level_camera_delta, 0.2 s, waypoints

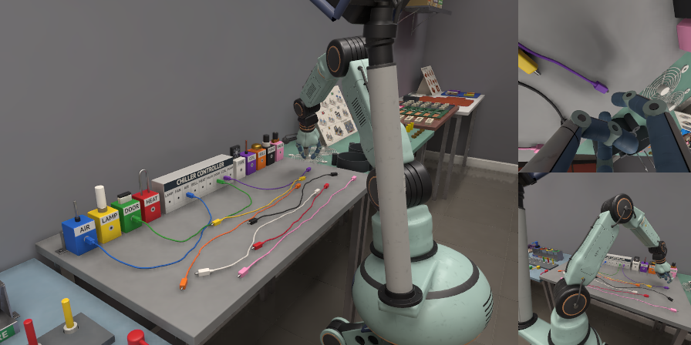R 201 469 1475, 11 91 40, 27 -42 87, 28, tips 0 29 102, 16 9 146, -16 10 146. Base. Camera 1354, 0 34 94, 100 -1 0

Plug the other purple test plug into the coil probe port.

R510502506500504499499t500500500i500500500m500500500 B500500500
